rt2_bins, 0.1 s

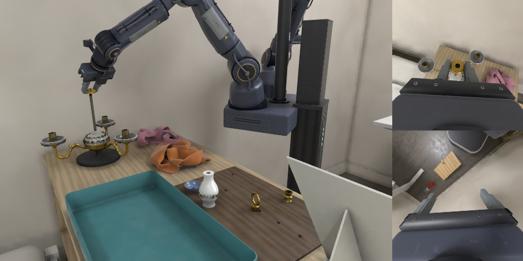R 43 -439 346, 0 0 -100, 87 50 0, 110. L 517 561 281, 71 -12 -70, -17 -99 0, 35. Base. Camera -373 1233 430, 51 -81 -29, -85 -53 -2

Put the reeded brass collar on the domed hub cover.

0 128 128 128 128 128 128 0 128 128 118 128 128 128 255 128 128 128
